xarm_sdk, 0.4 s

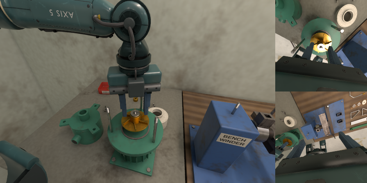R 423 -201 381, 0 0 -100, 0 -100 0, 110. L 332 124 193, 1 -1 -100, 46 -89 1, 46. Base. Head 21 34. Camera 112 32 418, 77 30 -57, 36 -93 0
right.set_servo_cartesian([422.6, -201.0, 381.4, 180.0, 0.0, 0.0])
right.set_gripper_position(850)
left.set_servo_cartesian([331.7, 124.0, 193.1, 179.5, -0.1, 27.7])
left.set_gripper_position(357)
base.move(0.0, 0.0, 0.0)
head.move(21.2, 34.4)

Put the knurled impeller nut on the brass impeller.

right.set_servo_cartesian([422.5, -201.1, 381.5, 180.0, 0.0, 0.0])
left.set_servo_cartesian([356.0, 134.6, 260.0, 179.4, -0.1, 39.0])
base.move(0.1, 0.1, 0.0)
